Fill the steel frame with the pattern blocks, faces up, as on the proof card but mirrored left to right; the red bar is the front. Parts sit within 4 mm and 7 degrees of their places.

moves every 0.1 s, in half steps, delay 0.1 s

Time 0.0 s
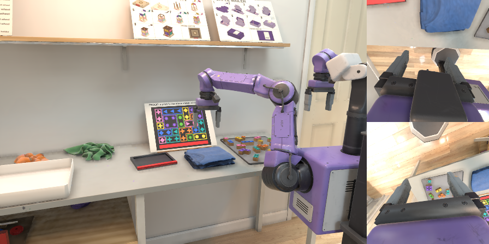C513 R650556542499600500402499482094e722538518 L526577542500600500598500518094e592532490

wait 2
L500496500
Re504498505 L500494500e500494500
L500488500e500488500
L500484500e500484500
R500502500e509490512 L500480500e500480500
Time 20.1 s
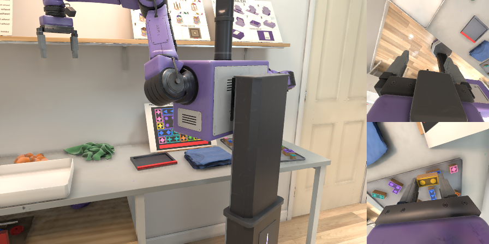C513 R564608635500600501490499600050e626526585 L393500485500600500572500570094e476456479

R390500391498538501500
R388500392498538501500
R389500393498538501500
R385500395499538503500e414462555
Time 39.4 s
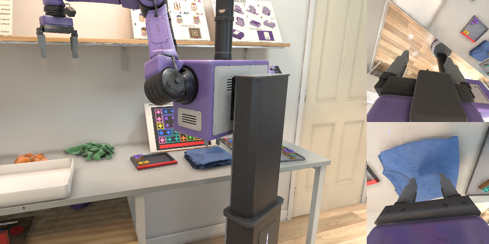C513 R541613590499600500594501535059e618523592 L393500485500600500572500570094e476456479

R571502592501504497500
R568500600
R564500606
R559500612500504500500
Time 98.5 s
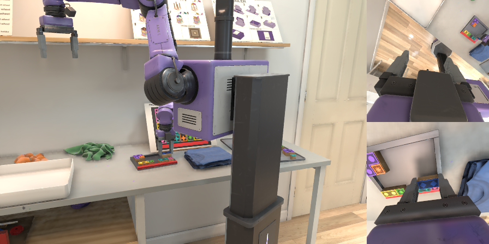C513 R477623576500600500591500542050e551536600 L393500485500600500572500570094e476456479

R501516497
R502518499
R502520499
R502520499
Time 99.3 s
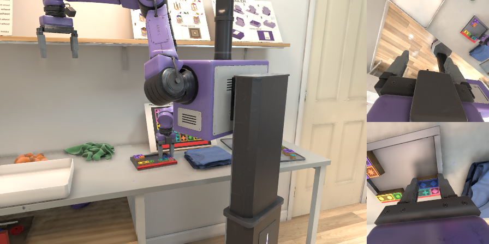C513 R477627576500600500591500542050e550539599 L393500485500600500572500570094e476456479

hold
hold
R500500500500500500510
hold
hold
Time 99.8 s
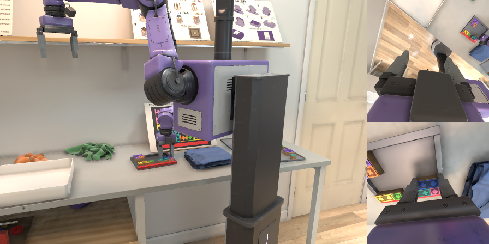C513 R477628576500600500591500542060e550539599 L393500485500600500572500570094e476456479

hold
R500492500
R500476500
R510458503
R529444508
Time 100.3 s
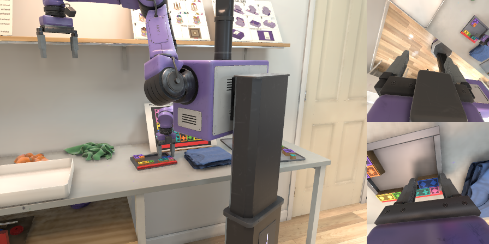C513 R477626576500600500591500542060e551538599 L393500485500600500572500570094e476456479

R561440512500498500500
R592442521
R618452526499496498500
R635462530499496498500
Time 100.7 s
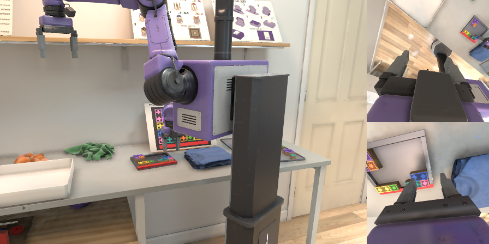C513 R489616578499600500590500543060e563531604 L393500485500600500572500570094e476456479

R644476531499496498500e646476511
R648486532499496498500e652482498
R648494532499496498500e658486485
R651498533499496498500
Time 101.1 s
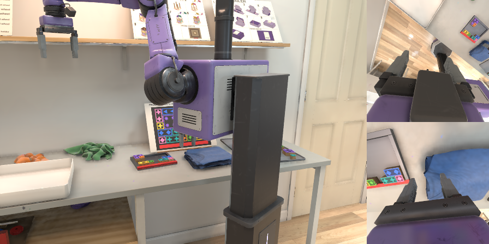C513 R511613583499600500589500545060e586527605 L393500485500600500572500570094e476456479

R651500533499496498500
R651500533499496498500
R648500532
R648500532499496498500
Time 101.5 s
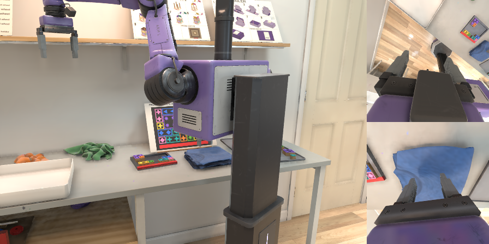C513 R534612588499600500588501547060e611525596 L393500486500600500572500570094e476456479

R650502531499496498500
R651502533499494498500
R651502533e615482373
R651502533502496499500
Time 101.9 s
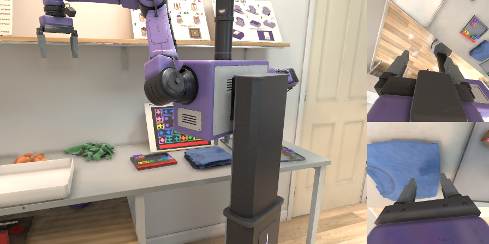C513 R557613593499600499587501549060e632524578 L393500485500600500572500570094e476456479

R651500533501496497500
R651500533501496497500
R649500533501496497500
R651500533
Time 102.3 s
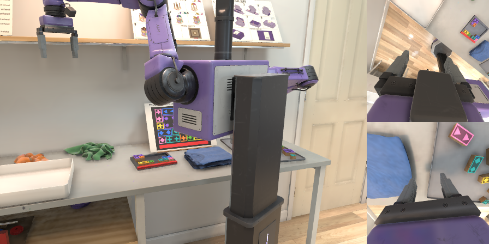C513 R580613597500600500586500551060e643520558 L393500485500600500572500570094e476456479

R649500533500496500500
R649500533500496500500
R644502533500496500500
R639506531502496499500
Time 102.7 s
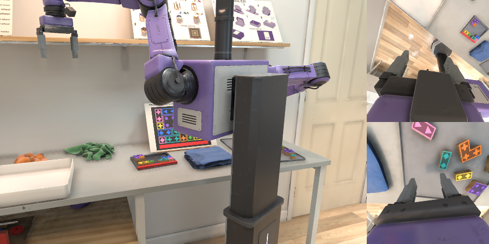C513 R603613602499600500585501553060e647516544 L393500485500600500572500570094e476456479

R625514528e502486473
R611522525501496497500e501496487
R587530519e500504500
R567534517e499512509
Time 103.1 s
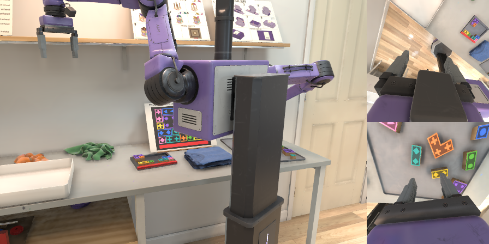C513 R621616606500600500584500554060e647515541 L393500485500600500572500570094e476456479

R545534510
R528530506500500500500
R514524503
R505516502
